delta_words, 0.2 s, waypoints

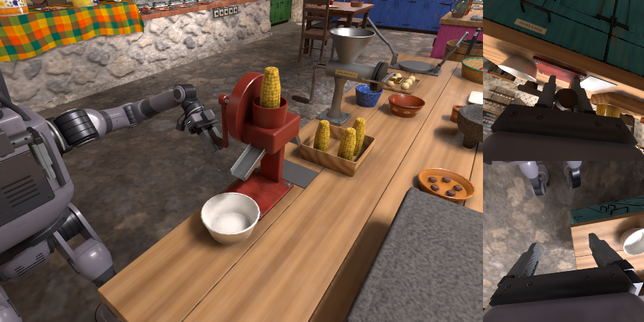R -388 315 389, 0 100 0, 61 0 79, 94. L -86 506 818, 51 67 -54, 60 17 78, 30. Camera 1445, -1 57 82, 100 1 0

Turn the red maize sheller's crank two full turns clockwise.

R right 0 L right 1 away 1 tipaway 0 close 30
